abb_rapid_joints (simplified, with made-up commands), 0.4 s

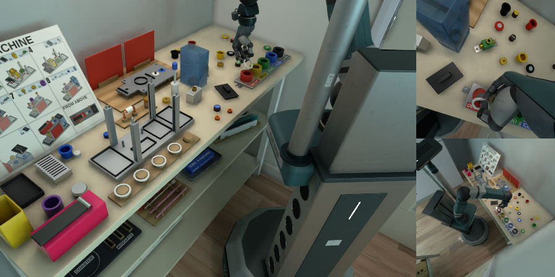R joints -30 22 101 65 0, 412 221 922, -61 -35 -71, 62 35 -70, 0, tips 18 38 106, 20 52 108, 6 45 63. Torso joints 525. Base. Camera -626 501 1471, 74 -11 -66, -9 -99 7
MoveAbsJ [-30.0,21.9,100.6,65.3,0.2], v10, fine, tool0;
g_MoveTo 0.0;
Set_thumb [17.8,37.7,105.9];
Set_index [19.6,51.5,107.6];
Set_middle [6.4,44.5,62.9];
Set_torso [524.6];
Set_base [0.0,0.0,0.0];

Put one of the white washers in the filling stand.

MoveAbsJ [-28.9,23.2,102.4,62.1,0.1], v60, fine, tool0;
g_MoveTo 0.1;
Set_thumb [17.7,40.7,104.4];
Set_index [20.2,47.8,105.5];
Set_middle [6.5,44.6,62.9];
